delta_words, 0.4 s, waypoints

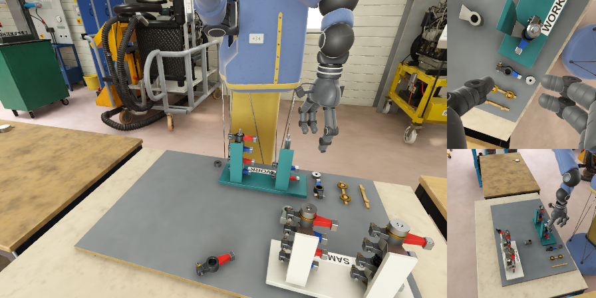R 271 327 621, -1 100 1, -12 -1 99, 64, tips 0 -52 177, 15 35 163, -15 35 164. Base. Camera 525, -1 51 86, 100 1 0

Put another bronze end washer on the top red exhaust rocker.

R right 70 down 60 near 10 ccw 40 tipright 1 close 24t500519481i500494497m500494497 B500500500
